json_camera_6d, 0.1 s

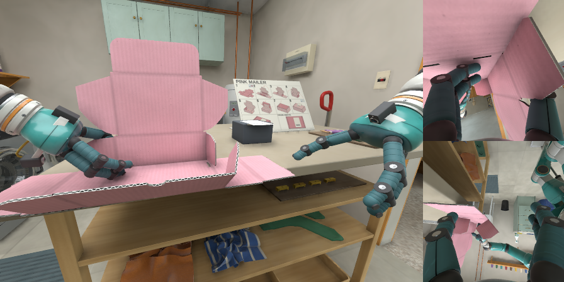R 210 57 274, -73 67 11, 20 37 -91, 126, tips 0 -73 145, 12 72 147, -12 72 147. L -194 37 336, 62 48 62, -39 -51 77, 47, tips 0 35 145, 12 -30 145, -12 -30 147. Base. Head -13 15. Camera 152, 0 -97 -25
{"right": {"position": [0.210, 0.057, 0.274], "rotation": [0.649, 0.646, 0.401, 0.198, 0.366, -0.909], "gripper": 0.126, "thumb": [0.000, -0.073, 0.145], "index": [0.012, 0.072, 0.147], "middle": [-0.012, 0.072, 0.147]}, "left": {"position": [-0.194, 0.037, 0.336], "rotation": [-0.682, 0.719, 0.131, -0.385, -0.506, 0.772], "gripper": 0.047, "thumb": [0.000, 0.035, 0.145], "index": [0.012, -0.030, 0.145], "middle": [-0.012, -0.030, 0.147]}, "base": [0.000, 0.000, 0.000], "head": [-0.219, 0.253]}

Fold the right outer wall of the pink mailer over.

{"right": {"position": [0.211, 0.094, 0.278], "rotation": [0.650, 0.647, 0.399, 0.198, 0.363, -0.910], "gripper": 0.126, "thumb": [0.000, -0.073, 0.145], "index": [0.012, 0.072, 0.147], "middle": [-0.012, 0.072, 0.146]}, "left": {"position": [-0.198, 0.055, 0.340], "rotation": [-0.701, 0.700, 0.132, -0.377, -0.522, 0.765], "gripper": 0.046, "thumb": [0.000, 0.032, 0.145], "index": [0.012, -0.032, 0.147], "middle": [-0.012, -0.030, 0.147]}, "base": [0.000, 0.000, 0.000], "head": [-0.219, 0.253]}
